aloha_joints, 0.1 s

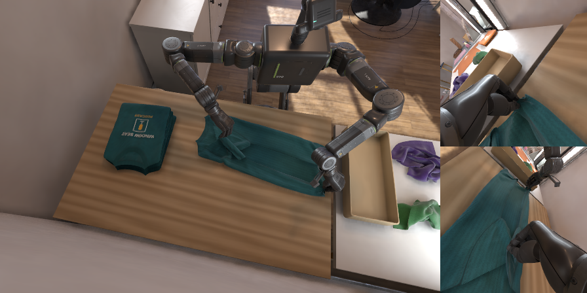R joints 92 95 -82 131 103 -55 -32, 354 -304 99, 12 -7 -99, 47 88 0, 0, tips 13 48 122, 21 48 125, 2 49 125, -13 47 121, -28 49 109. L joints 111 18 -120 80 75 -85 121, 605 167 45, 0 0 -100, -53 -85 0, 0, tips 14 -41 125, 21 -53 126, 4 -48 125, -12 -47 121, -27 -49 109. Torso joints 210. Base. Camera 861 -297 1070, -40 -2 -92, -3 100 -1
[1.936, 0.311, -2.099, 1.393, 1.305, -1.480, 2.116, 0.00, 0.014, -0.041, 0.125, 0.021, -0.053, 0.126, 0.004, -0.048, 0.125, -0.012, -0.047, 0.121, -0.027, -0.049, 0.109, 1.601, 1.657, -1.435, 2.291, 1.797, -0.968, -0.554, 0.00, 0.013, 0.048, 0.122, 0.021, 0.048, 0.125, 0.002, 0.049, 0.125, -0.013, 0.047, 0.121, -0.028, 0.049, 0.109, 0.210, 0.000, 0.000, 0.000]

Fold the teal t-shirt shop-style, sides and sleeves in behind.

[1.936, 0.313, -2.099, 1.398, 1.303, -1.480, 2.120, 0.00, 0.020, -0.081, 0.104, 0.019, -0.029, 0.115, 0.005, -0.040, 0.120, -0.012, -0.048, 0.122, -0.027, -0.049, 0.109, 1.592, 1.669, -1.441, 2.308, 1.785, -0.953, -0.546, 0.00, 0.020, 0.076, 0.105, 0.019, 0.028, 0.114, 0.005, 0.039, 0.120, -0.013, 0.047, 0.121, -0.028, 0.049, 0.109, 0.210, 0.000, 0.000, 0.000]
